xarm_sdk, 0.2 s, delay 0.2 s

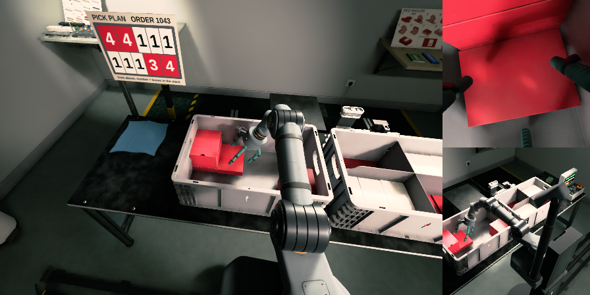R 680 217 50, -1 44 -90, 85 47 23, 128. Base. Head 10 49. Camera 17 182 871, 65 12 -75, 17 -98 0
arm.set_servo_cartesian([679.7, 216.7, 50.3, 165.8, -22.4, 124.6])
arm.set_gripper_position(850)
base.move(0.0, 0.0, 0.0)
head.move(10.0, 48.6)

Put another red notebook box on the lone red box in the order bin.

arm.set_servo_cartesian([676.4, 201.6, 106.8, 166.9, -21.0, 124.1])
base.move(0.0, -0.2, 0.0)
